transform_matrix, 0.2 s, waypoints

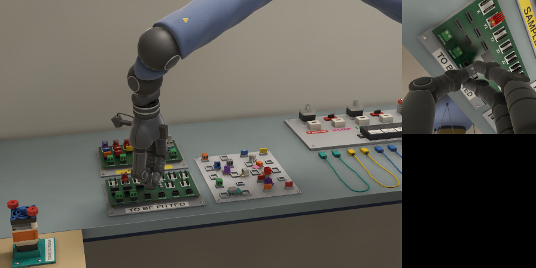R 854 90 64, 9 -12 -99, 14 -98 14, 0, tips 0 -10 175, 15 15 179, -15 -1 173. Base. Camera 6 1235 774, 48 -78 -39, -85 -52 -1
matrix: 0.986 0.139 0.092 0.854 0.150 -0.981 -0.125 0.090 0.073 0.137 -0.988 0.064; gripper: 0.000; thumb: 0.000 -0.010 0.175; index: 0.015 0.015 0.179; middle: -0.015 -0.001 0.173
base: 0.000 0.000 0.000

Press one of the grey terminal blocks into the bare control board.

matrix: 0.976 0.189 0.106 0.856 0.201 -0.972 -0.118 0.093 0.081 0.137 -0.987 0.050; thumb: 0.000 0.016 0.160; index: 0.015 -0.017 0.163; middle: -0.015 -0.015 0.166
